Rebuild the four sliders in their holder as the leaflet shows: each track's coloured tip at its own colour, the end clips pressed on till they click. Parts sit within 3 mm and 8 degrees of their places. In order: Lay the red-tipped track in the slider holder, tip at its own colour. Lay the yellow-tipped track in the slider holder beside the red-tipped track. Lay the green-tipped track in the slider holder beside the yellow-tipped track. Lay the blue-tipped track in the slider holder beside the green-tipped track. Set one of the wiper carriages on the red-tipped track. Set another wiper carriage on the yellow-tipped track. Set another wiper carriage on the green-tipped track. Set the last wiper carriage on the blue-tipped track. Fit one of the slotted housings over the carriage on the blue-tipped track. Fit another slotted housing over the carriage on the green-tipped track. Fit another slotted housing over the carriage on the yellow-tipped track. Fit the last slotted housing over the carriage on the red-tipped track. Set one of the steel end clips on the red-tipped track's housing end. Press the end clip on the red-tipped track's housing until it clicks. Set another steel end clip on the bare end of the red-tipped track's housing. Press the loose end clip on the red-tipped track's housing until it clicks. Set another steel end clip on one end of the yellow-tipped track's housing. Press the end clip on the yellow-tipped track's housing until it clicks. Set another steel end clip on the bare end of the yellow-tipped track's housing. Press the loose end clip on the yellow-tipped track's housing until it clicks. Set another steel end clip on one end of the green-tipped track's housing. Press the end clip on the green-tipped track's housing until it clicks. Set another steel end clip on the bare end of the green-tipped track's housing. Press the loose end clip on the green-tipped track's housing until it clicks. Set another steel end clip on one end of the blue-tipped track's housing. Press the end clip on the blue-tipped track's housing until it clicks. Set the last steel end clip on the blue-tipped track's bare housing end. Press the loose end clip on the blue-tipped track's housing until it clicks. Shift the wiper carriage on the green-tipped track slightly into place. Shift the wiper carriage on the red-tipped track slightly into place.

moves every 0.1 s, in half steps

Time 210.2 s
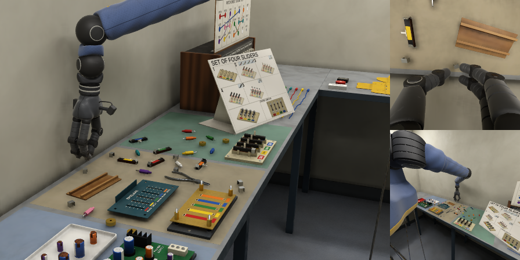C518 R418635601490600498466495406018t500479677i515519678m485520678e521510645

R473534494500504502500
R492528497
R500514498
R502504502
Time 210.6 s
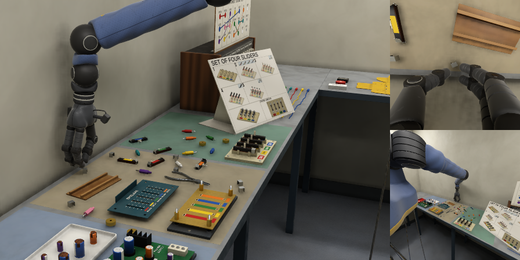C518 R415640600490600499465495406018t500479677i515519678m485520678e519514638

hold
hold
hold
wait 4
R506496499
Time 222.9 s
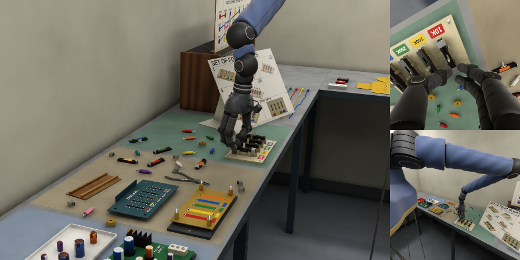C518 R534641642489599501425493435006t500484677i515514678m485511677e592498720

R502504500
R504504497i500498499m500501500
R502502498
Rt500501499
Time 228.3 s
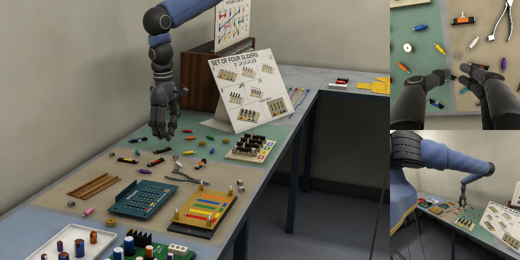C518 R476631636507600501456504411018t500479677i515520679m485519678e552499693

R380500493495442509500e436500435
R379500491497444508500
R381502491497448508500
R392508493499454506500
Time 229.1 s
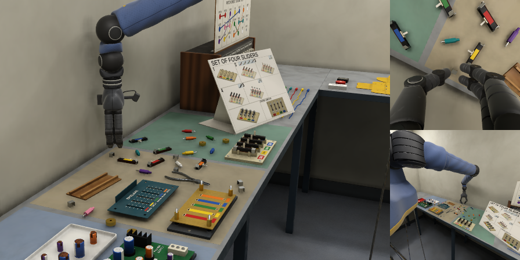C518 R435638634501600500512499401018t500479677i515520679m485519678e529502664

R492526499
R502514500
hold
hold
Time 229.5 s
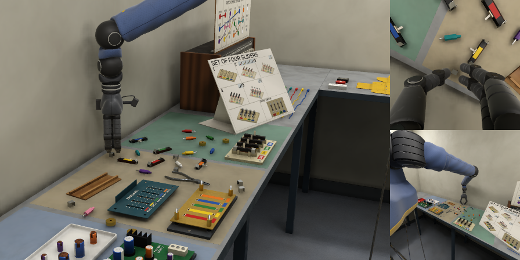C518 R434641634500600500512500401018t500479677i515520679m485519678e528505662

hold
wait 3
R504498499
R504502499500498500500
R504506499
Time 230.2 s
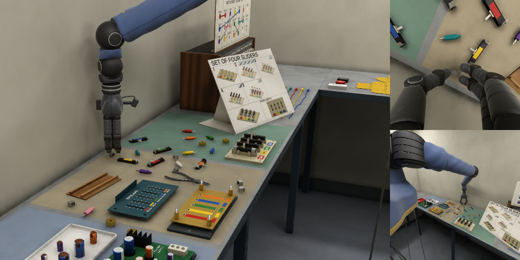C518 R435642634500600500513500401018t500479677i515520679m485519678e529505662

R504506499
R504506499
R504506497
R504506497
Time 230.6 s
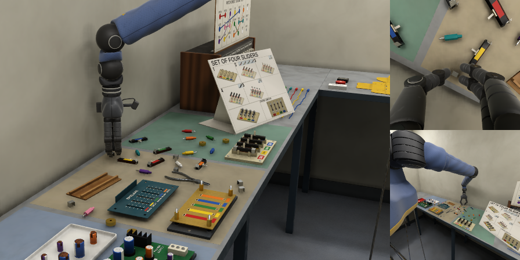C518 R435644634500600500513500401018t500479677i515520679m485519678e528506661

R504506497
R504506499
R504506497
R504502497
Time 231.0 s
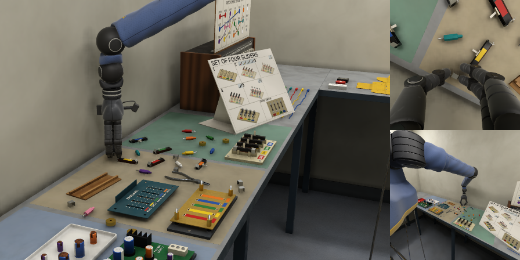C518 R435646634500600500513500401018t500479677i515520679m485519678e528508661

hold
R502496500
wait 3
R504498497
Rt500499500
hold
hold
R502498500t500505500i500494500m500496501
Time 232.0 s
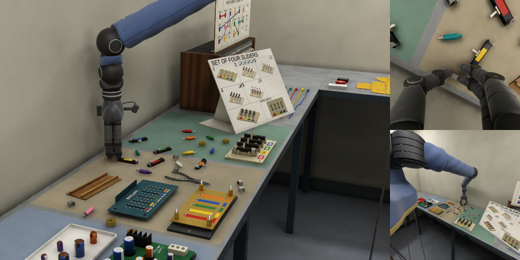C518 R435646634500600500513500401018t500479677i515520679m485519678e528508660

hold
Rt500505500m500495500
Rt500503499i500497499m500498499
Rt500506498i500495498m500496498
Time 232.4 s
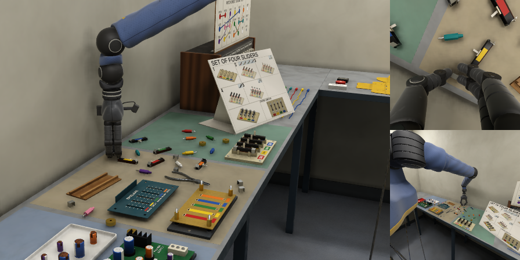C518 R435646634500600500513500401010t500482677i515514678m485515678e528508660

Rt500509497i500494498m500494498
R504498497i500495498
Rm500493498
Ri500498499
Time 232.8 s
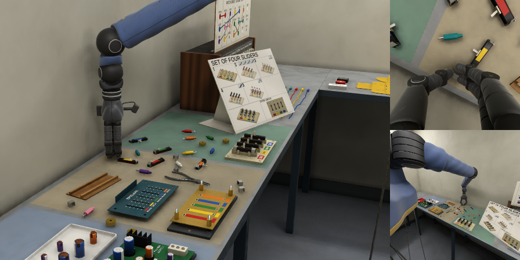C518 R435646634500600500513500401004t500486676i515508676m485515678e528508660

Rt500505498i500499500m500494498
hold
R504488497t500504498i500501500
R504474497t500504499
R510454499502500500500t500503499m500495498
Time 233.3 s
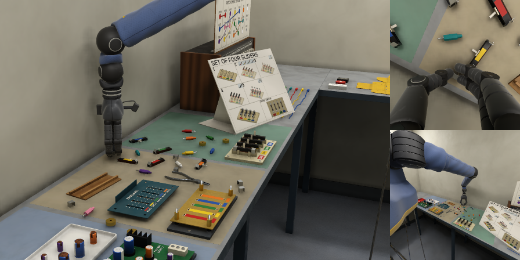C518 R435645634500600500513500401004t500486676i515508676m485515678e529507661

R522436501m500493498
R547434503502500500500
R580444507504500499500e536464564
R606464509504500497500e545472570
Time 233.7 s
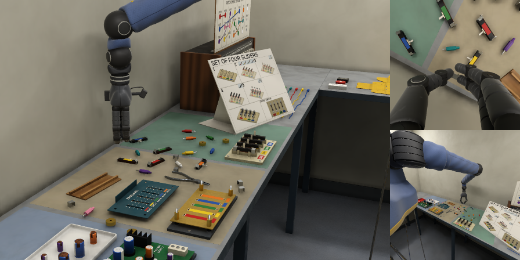C518 R444633635500600502513502401004t500485676i515509676m485515678e535499673

R619480509504498497500e553484571
R623492510505498495500e552494563
R622496508505500495500e551494557
R624498508505500495500t500503499i500501501m500495498e550500553
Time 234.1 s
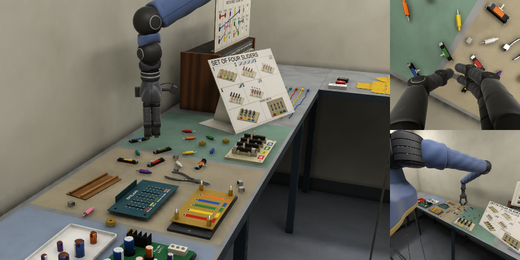C518 R469631637501600506514506401004t500485676i515509676m485515678e547495688

R625496510505500495500e552494553
R625496510505500495500
R624496508506500497500
R625496510506500497500t500502499m500496498
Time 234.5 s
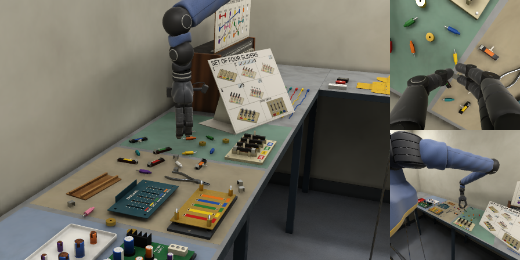C518 R494630640502599510514510401005t500485676i515510677m485515678e559494700

R625498510505500495500e548498538
R622496508505500495500e545494534
R622496508507500495500t500503499m500495499
R622496508t500505498i500499499m500494498
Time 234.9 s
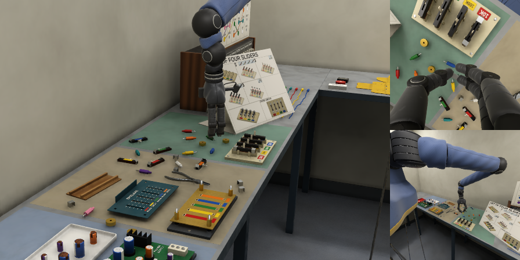C518 R520630642504599515514514402006t500485676i515510677m485515678e569493708

R622496508506500497500i500498499m500493498
R619498509506500497500
R608502509e542498524
R592508507502500498500e535500517
